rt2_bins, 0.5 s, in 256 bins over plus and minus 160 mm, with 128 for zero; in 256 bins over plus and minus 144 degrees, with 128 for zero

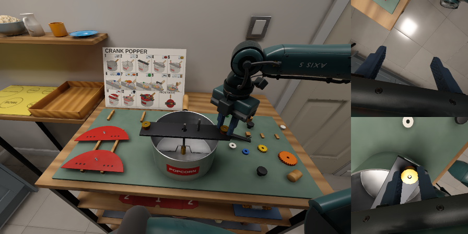R 388 -241 997, 0 0 -100, -90 -43 0, 27. L 364 360 1032, 0 -1 -100, -100 -8 0, 78. Base. Head -13 41. Camera 112 -19 1313, 74 -17 -65, -23 -97 0

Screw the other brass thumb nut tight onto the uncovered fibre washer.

0 128 128 128 128 128 128 165 128 128 128 128 128 128 75 128 128 128 128 128
